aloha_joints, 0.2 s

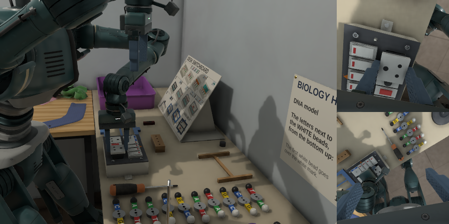R joints 120 25 -86 106 -60 97 -96, 349 -50 389, 0 0 -100, 0 -100 0, 110. L joints 86 23 -112 130 -108 74 40, 259 58 83, -1 0 -100, -94 -35 1, 45. Torso joints 410. Base. Camera 500 -862 562, -8 93 -35, 99 10 4
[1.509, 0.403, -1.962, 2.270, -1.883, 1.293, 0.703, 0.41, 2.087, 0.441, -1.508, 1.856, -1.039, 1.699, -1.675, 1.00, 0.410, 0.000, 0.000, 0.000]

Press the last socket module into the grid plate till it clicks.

[1.508, 0.395, -1.987, 2.259, -1.899, 1.273, 0.707, 0.30, 2.086, 0.441, -1.508, 1.856, -1.040, 1.699, -1.675, 1.00, 0.410, 0.000, 0.000, 0.000]
